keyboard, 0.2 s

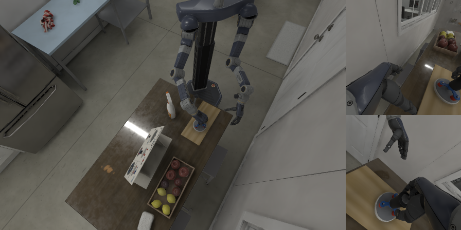R 135 1291 507, -1 100 1, 90 1 -43, 33, tips 15 14 124, 15 79 125, 6 44 74, -10 40 66, -22 40 59. L 345 1292 528, -61 79 -8, -30 -14 94, 96, tips 15 12 123, 21 -106 124, 4 -106 125, -13 -107 122, -28 -104 102. Base. Camera 1425, -5 92 39, 100 6 0

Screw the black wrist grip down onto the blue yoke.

R> d1 q13 x1
